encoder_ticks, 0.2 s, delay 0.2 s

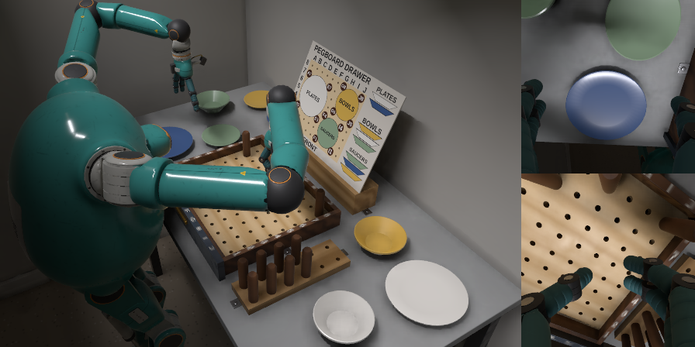R joints 84 63 -60 109 -86 97 -59, 432 -196 155, -1 -1 -100, 55 -84 0, 31, tips 0 -25 145, 12 24 146, -12 24 146. L joints 94 92 -79 121 -76 83 -41, 374 316 166, 0 0 -100, 0 -100 0, 126, tips 0 75 145, 12 -74 147, -12 -74 147. Torso joints 480. Base. Camera -107 -1063 974, 38 69 -62, 87 -49 -2
2998,2770,1370,3292,1074,3151,1376,31,0,-25,145,12,24,146,-12,24,146,3123,3092,1144,3428,1178,2996,1587,126,0,75,145,12,-74,147,-12,-74,147,480,0,0,2048

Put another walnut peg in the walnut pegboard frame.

2903,2959,1417,3372,1103,3116,1114,31,0,-24,145,12,24,146,-12,23,146,3123,3092,1144,3428,1178,2997,1587,126,0,75,145,12,-74,147,-12,-74,147,480,0,0,2048
